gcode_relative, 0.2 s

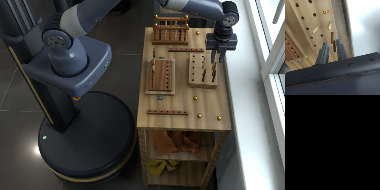R 608 267 130, 0 0 -100, 91 41 0, 22. Base. Camera 749 -577 992, -31 51 -80, 88 47 -4

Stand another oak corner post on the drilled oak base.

G91 G1 X0.6 Y0.0 Z-2.4
